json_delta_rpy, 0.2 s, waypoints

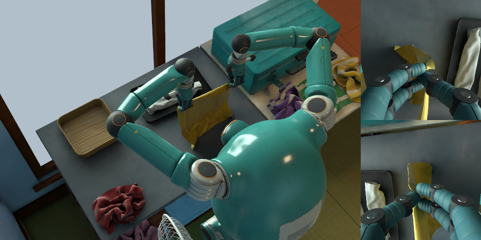R 398 -167 996, 0 0 -100, -100 2 0, 0, tips 0 -9 146, 12 2 147, -12 3 147. L 400 77 1010, 0 1 -100, 100 -2 0, 0, tips 0 4 146, 12 -2 147, -12 -2 147. Base. Camera -393 620 2466, 43 -29 -85, -53 -85 2

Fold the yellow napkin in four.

{"right": {"position": {"x": 16.4, "y": 0.4, "z": -22.4}, "rotation": {"roll": 0.1, "pitch": -0.2, "yaw": 0.0}, "thumb": {"thumb_x": 0.0, "thumb_y": 28.2, "thumb_z": -17.2}, "index": {"index_x": 0.0, "index_y": -20.1, "index_z": -11.2}, "middle": {"middle_x": 0.0, "middle_y": -21.0, "middle_z": -11.6}}, "left": {"position": {"x": 16.5, "y": 0.3, "z": -23.2}, "rotation": {"roll": -0.1, "pitch": -0.2, "yaw": 0.1}, "thumb": {"thumb_x": 0.0, "thumb_y": -26.0, "thumb_z": -16.3}, "index": {"index_x": 0.0, "index_y": 20.5, "index_z": -11.4}, "middle": {"middle_x": 0.0, "middle_y": 21.4, "middle_z": -12.5}}, "base": {"forward": -0.1, "left": -0.1, "turn_left": 0.0}}
